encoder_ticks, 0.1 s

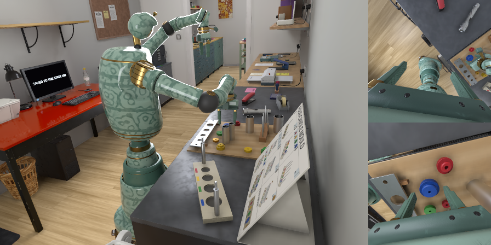R joints 71 38 -72 98 117 -131 48, 471 -222 43, -10 -15 -98, 82 -57 0, 68. L joints 135 24 -102 86 164 -119 101, 474 111 368, 0 0 -100, 0 -100 0, 110. Torso joints 314. Base. Camera -3 -1360 569, 19 90 -38, 97 -24 -8
2852,2482,1234,3163,3378,553,2596,68,3584,2325,890,3025,3910,689,3193,110,314,0,0,2048

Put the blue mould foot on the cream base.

2831,2477,1240,3154,3348,568,2577,68,3584,2325,890,3026,3910,689,3193,110,314,0,0,2048
